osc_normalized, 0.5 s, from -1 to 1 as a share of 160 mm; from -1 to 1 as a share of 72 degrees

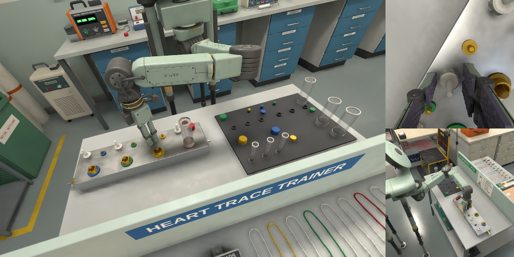R 581 -270 72, 0 0 -100, 85 52 0, 35. Base. Camera 1040 -175 521, -69 11 -71, 26 96 -11

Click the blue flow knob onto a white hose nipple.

[0.028, 0.114, 0.376, 0.000, 0.000, 0.028, 0.28, 0.000, 0.000, 0.000]
